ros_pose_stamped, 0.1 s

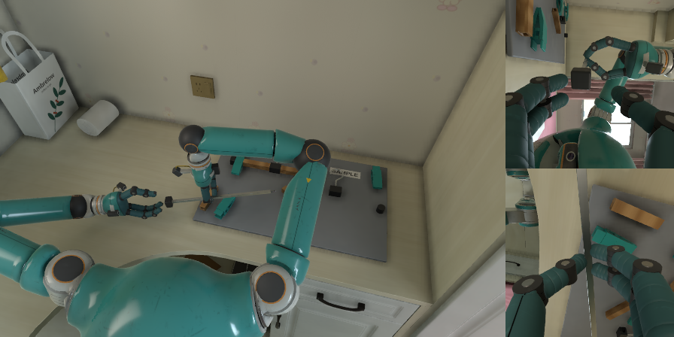R 416 -37 144, 1 -9 -100, 100 9 0, 2, tips 0 -11 145, 12 8 146, -12 8 145. L 396 130 132, 10 -99 6, 1 6 100, 46, tips 0 32 146, 12 -31 147, -12 -31 147. Base. Camera -222 -209 987, 67 5 -74, 6 -100 -1
right_pose: {position: {x: 0.4156, y: -0.0375, z: 0.1441}, orientation: {x: 0.673, y: 0.738, z: -0.029, w: 0.032}}
right_gripper: {position: 0.0019}
right_thumb: {thumb_x: 0.0000, thumb_y: -0.0111, thumb_z: 0.1449}
right_index: {index_x: 0.0115, index_y: 0.0077, index_z: 0.1462}
right_middle: {middle_x: -0.0115, middle_y: 0.0081, middle_z: 0.1454}
left_pose: {position: {x: 0.3958, y: 0.1299, z: 0.1325}, orientation: {x: 0.684, y: 0.039, z: 0.033, w: 0.728}}
left_gripper: {position: 0.0463}
left_thumb: {thumb_x: 0.0000, thumb_y: 0.0323, thumb_z: 0.1457}
left_index: {index_x: 0.0115, index_y: -0.0311, index_z: 0.1468}
left_middle: {middle_x: -0.0115, middle_y: -0.0311, middle_z: 0.1468}
base: {forward: 0.0000, left: 0.0000, turn_left: 0.000}

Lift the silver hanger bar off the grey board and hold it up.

right_pose: {position: {x: 0.4136, y: -0.0322, z: 0.1462}, orientation: {x: 0.674, y: 0.738, z: -0.013, w: 0.024}}
right_gripper: {position: 0.0000}
right_thumb: {thumb_x: 0.0000, thumb_y: 0.0110, thumb_z: 0.1329}
right_index: {index_x: 0.0115, index_y: -0.0131, index_z: 0.1353}
right_middle: {middle_x: -0.0115, middle_y: -0.0090, middle_z: 0.1370}
left_pose: {position: {x: 0.3958, y: 0.1301, z: 0.1325}, orientation: {x: 0.684, y: 0.039, z: 0.033, w: 0.728}}
left_gripper: {position: 0.0376}
left_thumb: {thumb_x: 0.0000, thumb_y: 0.0273, thumb_z: 0.1457}
left_index: {index_x: 0.0115, index_y: -0.0261, index_z: 0.1468}
left_middle: {middle_x: -0.0115, middle_y: -0.0261, middle_z: 0.1468}
base: {forward: -0.0001, left: -0.0001, turn_left: 0.000}
